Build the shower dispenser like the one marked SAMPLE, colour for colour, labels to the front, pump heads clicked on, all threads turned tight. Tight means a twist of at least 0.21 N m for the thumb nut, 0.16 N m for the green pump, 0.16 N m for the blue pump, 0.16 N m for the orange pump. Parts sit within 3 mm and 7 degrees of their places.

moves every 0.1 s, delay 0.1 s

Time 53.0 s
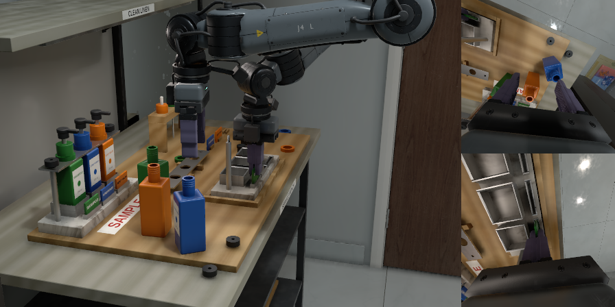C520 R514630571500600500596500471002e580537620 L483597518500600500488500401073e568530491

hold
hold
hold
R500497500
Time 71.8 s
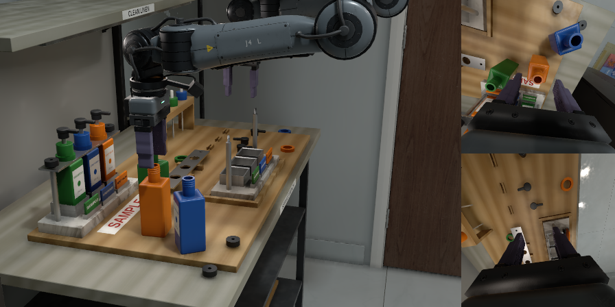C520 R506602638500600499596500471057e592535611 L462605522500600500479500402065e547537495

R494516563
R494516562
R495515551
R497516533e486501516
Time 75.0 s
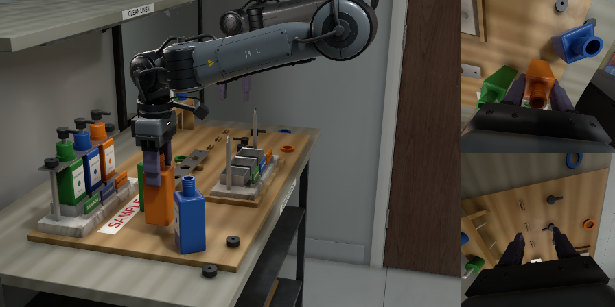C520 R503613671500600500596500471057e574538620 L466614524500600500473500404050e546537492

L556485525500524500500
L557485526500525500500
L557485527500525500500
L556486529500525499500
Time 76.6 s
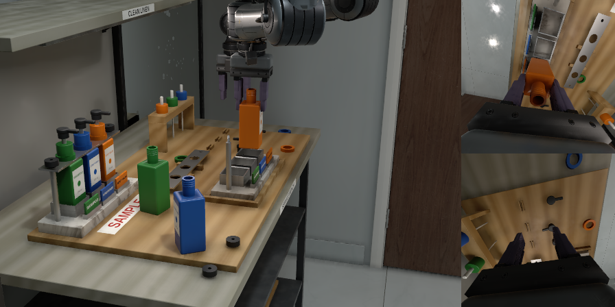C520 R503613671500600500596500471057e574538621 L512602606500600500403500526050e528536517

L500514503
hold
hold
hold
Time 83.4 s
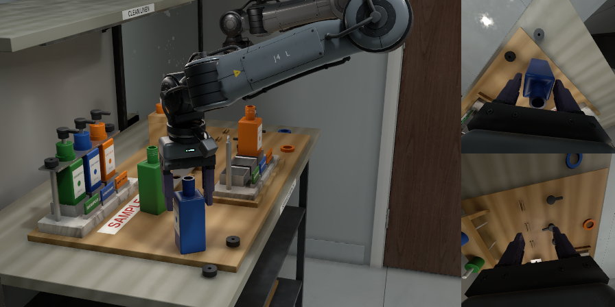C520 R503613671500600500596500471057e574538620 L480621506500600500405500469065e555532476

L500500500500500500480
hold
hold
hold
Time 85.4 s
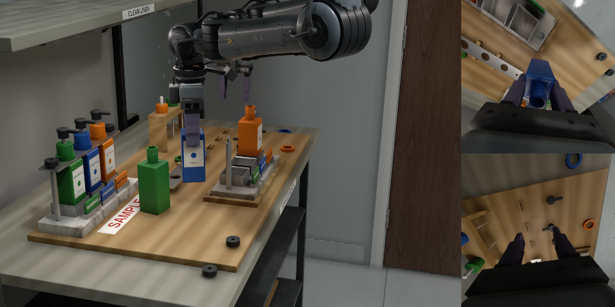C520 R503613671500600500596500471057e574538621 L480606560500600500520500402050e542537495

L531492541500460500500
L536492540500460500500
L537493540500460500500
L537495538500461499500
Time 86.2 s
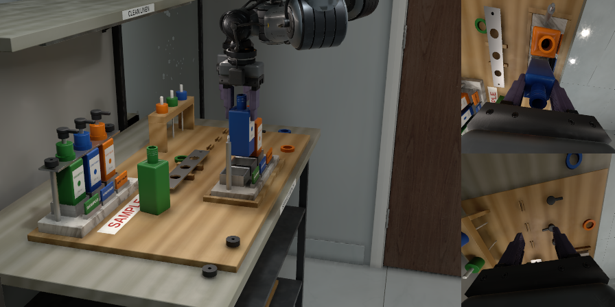C520 R503613671500600500596500471057e574538621 L507605591500600500595500470050e537537514

hold
hold
L500500500
hold
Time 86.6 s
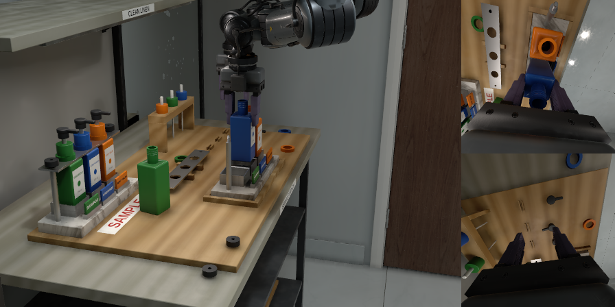C520 R503613671500600500596500471057e574538621 L507607591500600500596500471050e541536516

L500501499
hold
L500503499
L500505500
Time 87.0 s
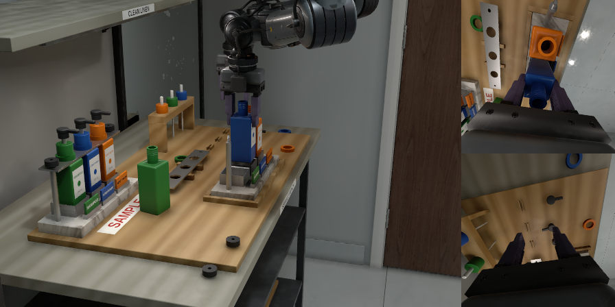C520 R503613671500600500596500471057e574538621 L507608591500600500596500471050e541536516

L500505500
L500504500
L500505500
L500505500
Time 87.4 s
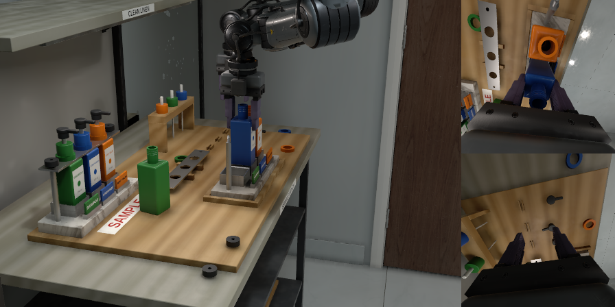C520 R503613671500600500596500471057e574538621 L507610591500600500596500471050e543536517

R500500500 L500505500e502500498
L500505500
L500505499
L501504500
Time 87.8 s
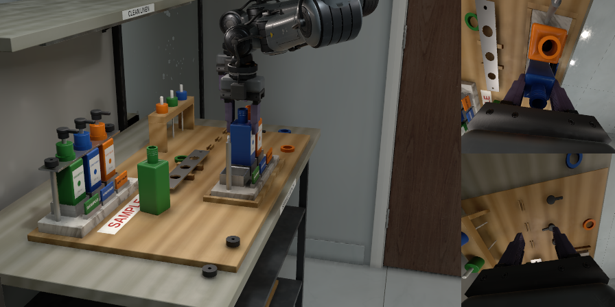C520 R503613671500600500596500471057e574538621 L507613591500600500596500471050e543535517

L500505500e500501498
L500505500e498501497
L500505500
L500504500
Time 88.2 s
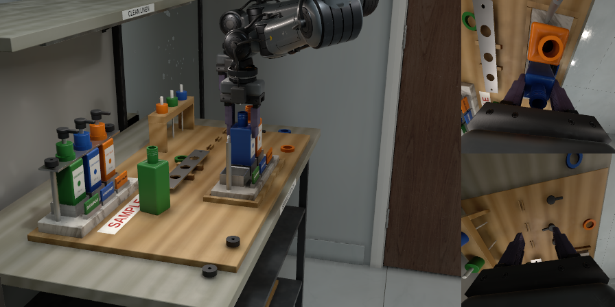C520 R503613671500600500596500471057e574538621 L507615591500600500596500471050e543536517

L501503500
L500501500
hold
hold
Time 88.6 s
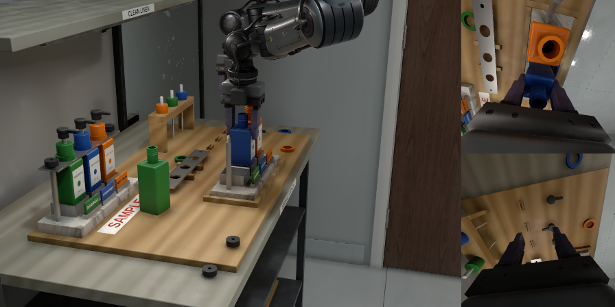C520 R503613671500600500596500471057e574538621 L507615591500600500596500471050e544535517

L500500500
hold
hold
hold
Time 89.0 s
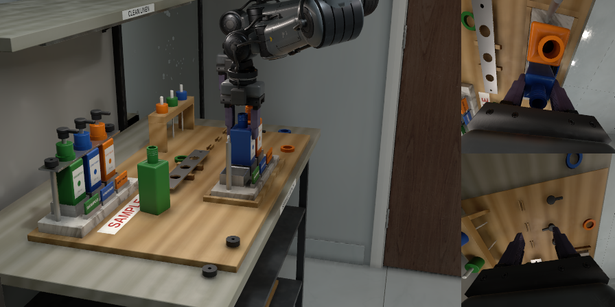C520 R503613671500600500596500471057e574538621 L507615591500600500596500471050e544535517

L500500500500500500515
hold
hold
hold
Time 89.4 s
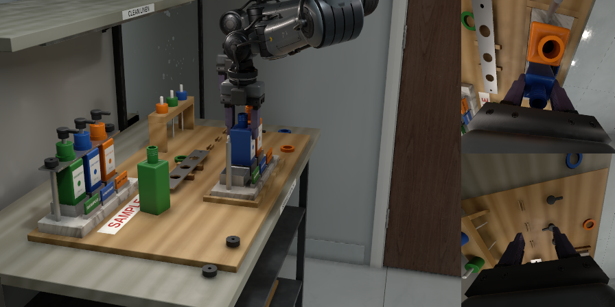C520 R503613671500600500596500471057e574538621 L507615591500600500596500471055e544535517

hold
hold
L500495500
L500482500
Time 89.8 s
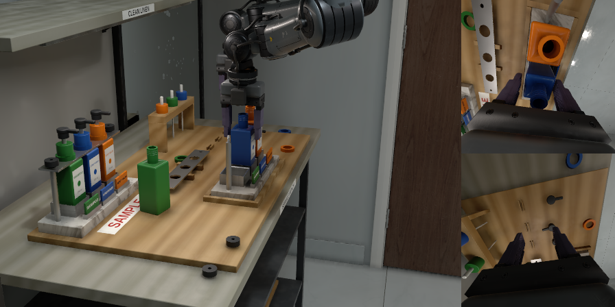C520 R503613671500600500596500471057e574538621 L507615591500600500596500471065e544535517

L498471493
L494466476500502500500
L486468460500504500500
L475478451500505500500
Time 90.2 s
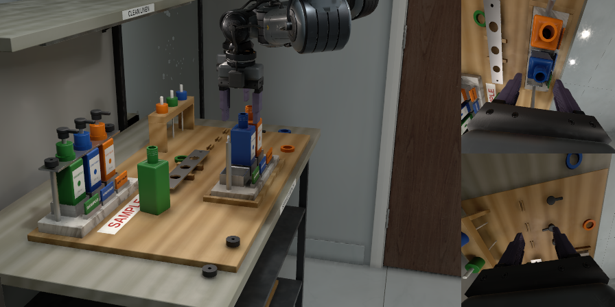C520 R503613671500600500596500471057e574538621 L505602584500600500595500469065e538537509

L465489453500506500500
L456497458499506499500
L449502464499505500500
L445505468500505500500
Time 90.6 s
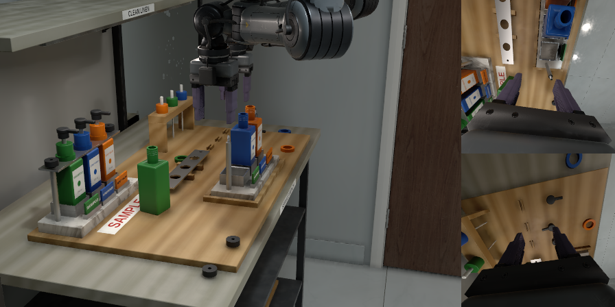C520 R503614671500600500596500471057e574538620 L488598565500600500592500461065e535537494

L446507470500506500500
L447507471499506501500
L453509475499505501500
L468512483
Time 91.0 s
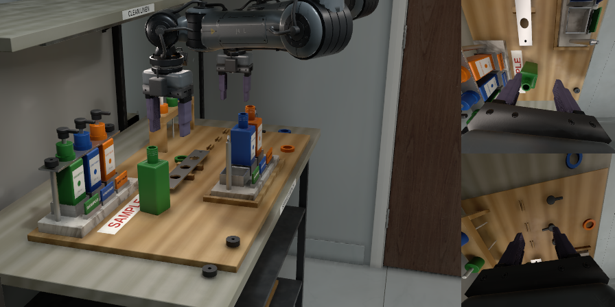C520 R503613671500600500596500471057e574538621 L465601552500600500588500453065e535538500

L484512491500501500500
L494507497
hold
L500500500
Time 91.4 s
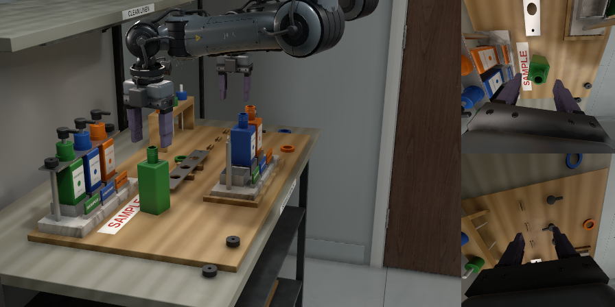C520 R503613671500600500596500471057e574538621 L458605549501600500587500451065e533538505

hold
L500503500
L500509500
L501516500
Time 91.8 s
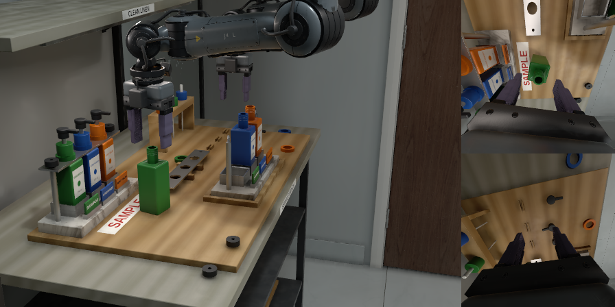C520 R503613671500600500596500471057e574538621 L458606549500600500588500452065e533537505

L501521500
L500523500
L500522501
L500520500
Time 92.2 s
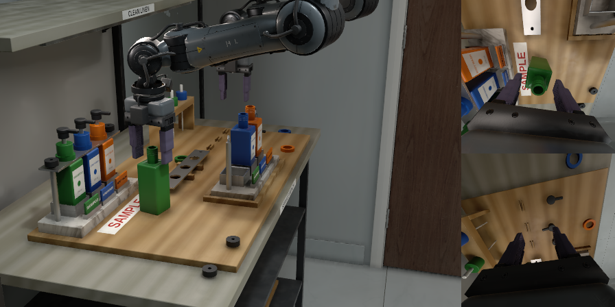C520 R503613671500600500596500471057e574538621 L458615549501600500587499452065e534537510

L500516500
L500510500
L500504501
L500501500
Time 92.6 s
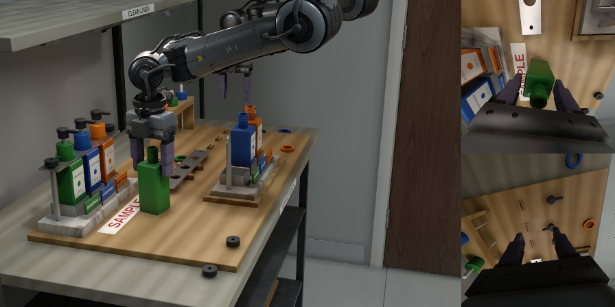C520 R503613671500600500596500471057e574538621 L459621549500600500587500452065e534537513

hold
hold
L500500500500501500480
hold
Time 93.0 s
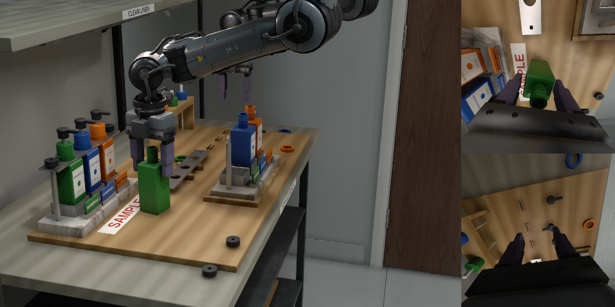C520 R503613671500600500596500471057e574538621 L458621549500600500587500451065e534537514

hold
hold
hold
hold
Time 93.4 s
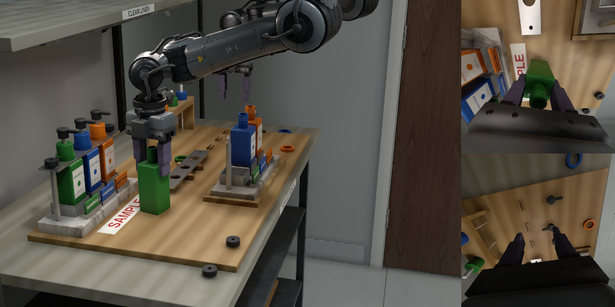C520 R503613671500600500596500471057e574538621 L458621549500600500587500451050e534537513

L501495501500501500500
L502484503500506500493
L505477507500515500504
L510481514500527500500
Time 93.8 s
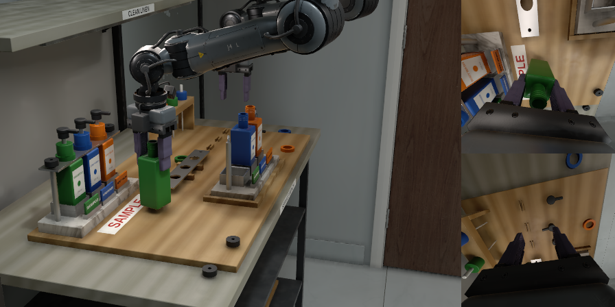C520 R503613671500600500596500471057e574538621 L459617550500600500583500445050e535537512

L515488520500536500500
L516491522500540500500
L515493522500541500500
L515494521500540499500
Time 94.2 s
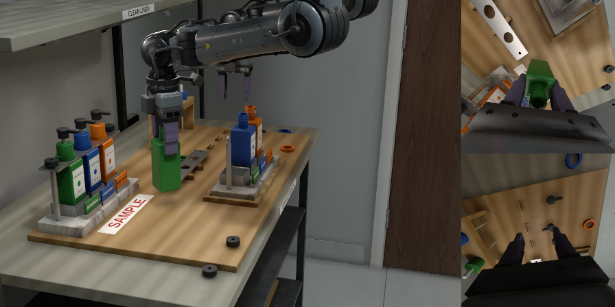C520 R503613671500600500596500471057e574538621 L465611558500600500542500409050e535538505

L516494520501540499500
L518493518501540500500
L519494516500540500500
L519494514500540500500
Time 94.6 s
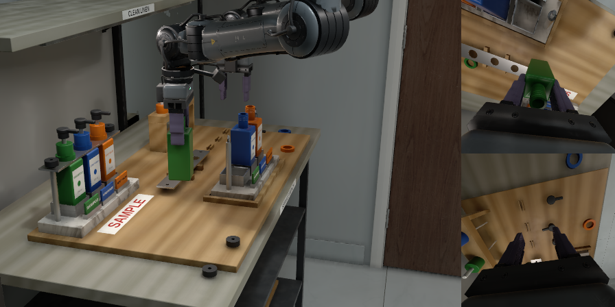C520 R503613671500600500596500471057e574538621 L473609566500600500482500402050e534538502

L520493513500540500500
L523493510500540499500
L524493508500540499500
L524494507500539500500
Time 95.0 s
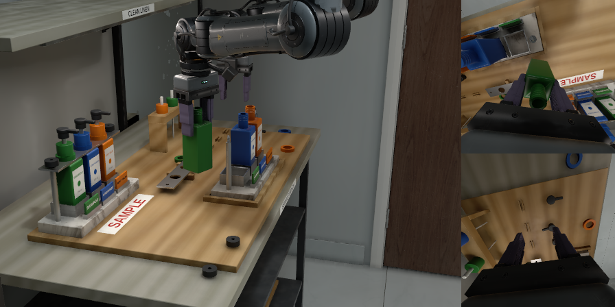C520 R503613671500600500596500471057e574538621 L482606572500600500428500431050e534538499

L525494505500539500500
L526494503500540499500
L527495503500540499500
L526497504500539500500
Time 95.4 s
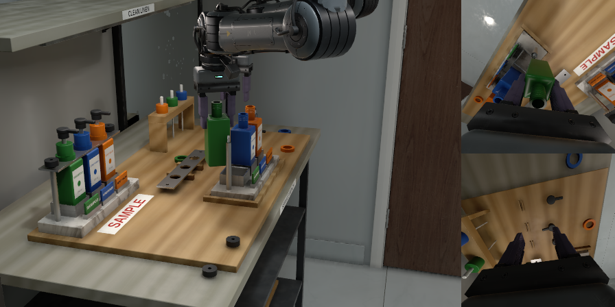C520 R503613671500600500596500471057e574538621 L494603574500600500401500485050e536538496

L522503503500533500500
L514512502500521500500
L507515501500511499500
L502509500
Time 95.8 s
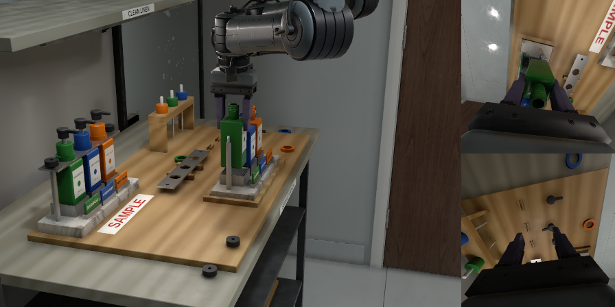C520 R503613671500600500596500471057e574538621 L502606575500600500404500527050e535537493

hold
hold
L500500500
L500501501500500501500
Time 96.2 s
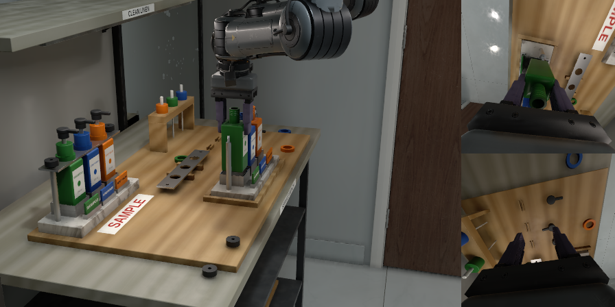C520 R503613671500600500596500471057e574538621 L502607575500600500404500528050e534537494

L500502501
L500503501
L500504501501500500500
L500505500
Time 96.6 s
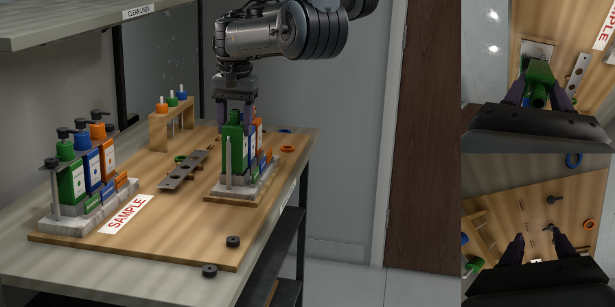C520 R503613671500600500596500471057e574538621 L502608575500600500404500529050e533537493

L500505499
L500505500
L500505501
L500505500
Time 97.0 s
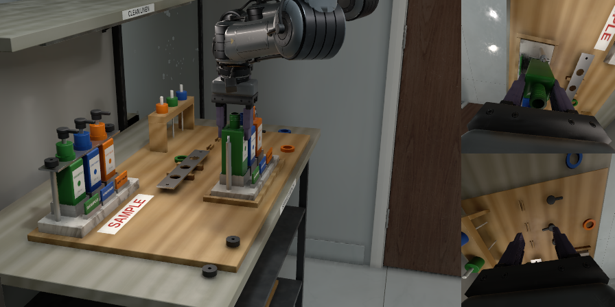C520 R503613671500600500596500471057e574538621 L502611575500600500404499529050e532537493

L500505500
L500505500
L500505500
L500505500
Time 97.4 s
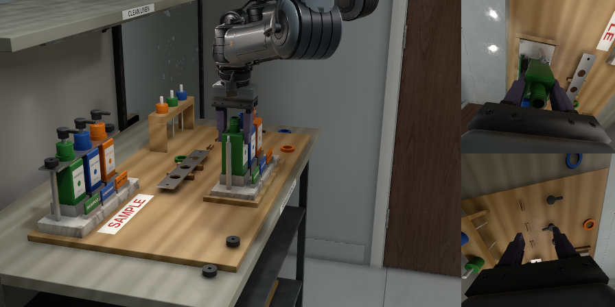C520 R503613671500600500596500471057e574538621 L502613575500600500404499529050e530537493

L500505500e494500501
L500505500e494500502
L500505500
hold
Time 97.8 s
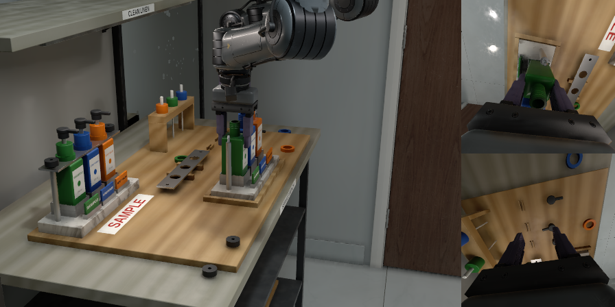C520 R503613671500600500596500471057e574538621 L502615575500600500404499529050e528537493

hold
L500500500500500500500
hold
hold
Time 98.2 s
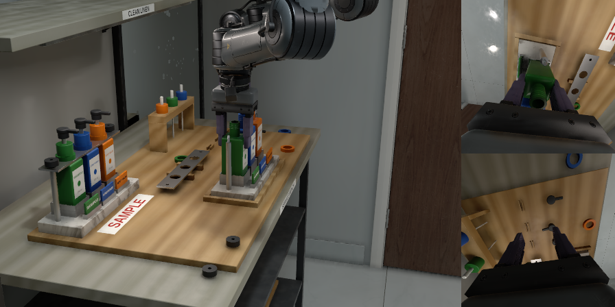C520 R503614671500600500596500471057e574538621 L502615575500600500404500529050e528537493

hold
L500500500500500500510
L500500500500500500508
hold
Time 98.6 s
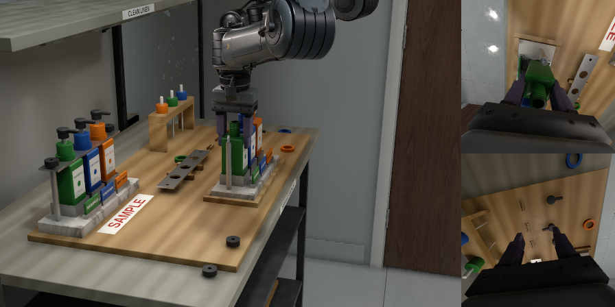C520 R503613671500600500596500471057e574538621 L502615575500600500404500529050e528537494

hold
hold
R496502492 L500492500
R491506480 L500480500
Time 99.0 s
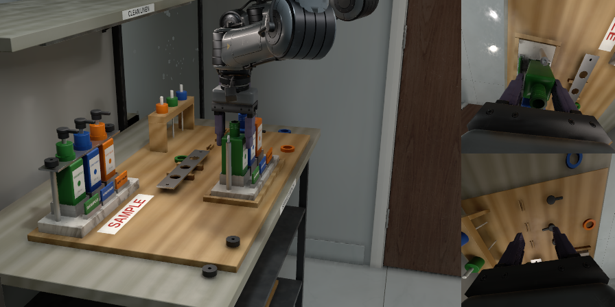C520 R503613671500600500596500471057e574538621 L502615575500600500404500529058e528537494

R485510466 L500470490500497500500
R480513454 L500465474500491500500
R476515446 L499475456500486500500
R475515444 L499493446500482500500
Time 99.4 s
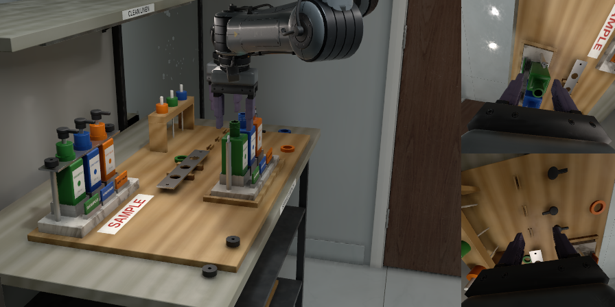C520 R495618654500600500596500471057e575538620 L502602568500600501402499520058e538537490

R475515445 L498511443499481500500
R475515445 L498524445499481500500
R475515446 L498531449500482500500
R475515445e473498487 L498534450500483500500
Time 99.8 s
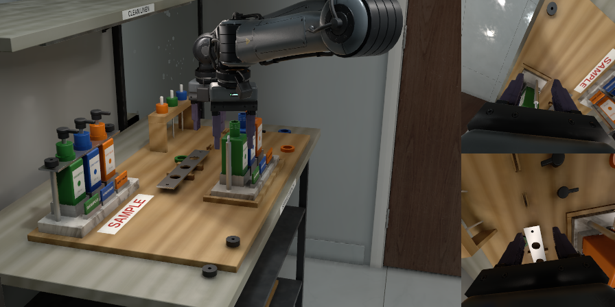C520 R484625630500600500596500471057e569538620 L501608544500600500400500492058e548532474

R475514446 L499536451500484500500
R475514447 L499536452500484500500
R481514459 L499535453500484500500
R489515475 L498533454500484500500
